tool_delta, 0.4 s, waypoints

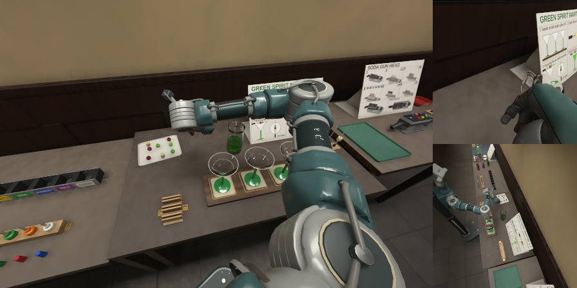R -79 412 475, -29 91 30, 72 0 69, 18, tips 15 24 124, 15 70 125, 7 43 75, -10 41 66, -21 39 60. Base. Head -38 46. Camera 1418, 0 72 70, 100 0 0

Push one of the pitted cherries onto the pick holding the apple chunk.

R555393592504501492501t500500500i500500500m500500500r500500500l500500499 B500500500 E501500
